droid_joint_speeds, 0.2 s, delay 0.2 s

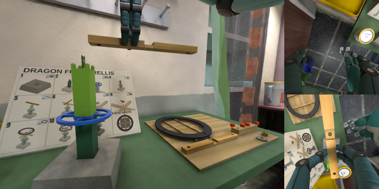R joints 115 73 -65 104 -62 107 93, 400 -207 332, 0 1 -100, -86 50 0, 17, tips 0 -16 145, 12 17 146, -12 18 147. L joints -27 147 48 52 -49 111 -87, 443 417 428, 0 0 -100, 0 -100 0, 126, tips 0 75 145, 12 -74 147, -12 -74 147. Torso joints 471. Base. Head -40 6. Camera 178 -59 230, 76 -64 -11, -64 -76 0

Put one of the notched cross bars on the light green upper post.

[0.09, -0.69, -0.15, -0.67, -0.16, -0.06, 0.12, 0.99, 0.000, 0.000, 0.000, 0.000, 0.000, 0.000, 0.000, 0.000, 0.000, -0.02, 0.01, 0.00, -0.01, 0.01, -0.01, 0.00, 0.00, 0.000, 0.000, 0.000, 0.000, 0.000, 0.000, 0.000, 0.000, 0.000, 0.003, 0.000, 0.000, 0.00, 0.00, 0.00]
